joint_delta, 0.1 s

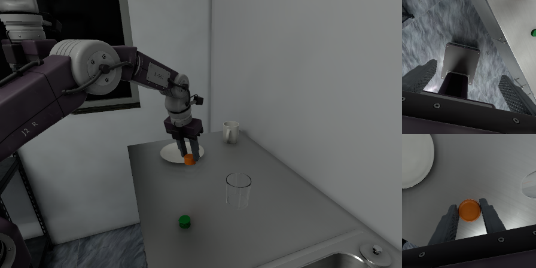R joints 7 57 59 1 49 -1, 629 -252 139, 27 -2 -96, -11 -99 -1, 38. L joints -38 14 79 0 87 38, 343 -31 366, 0 0 -100, 0 -100 0, 110. Torso joints 782. Camera 24 -574 525, 83 38 -41, 42 -91 -1

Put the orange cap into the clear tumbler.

R549513474495511503489
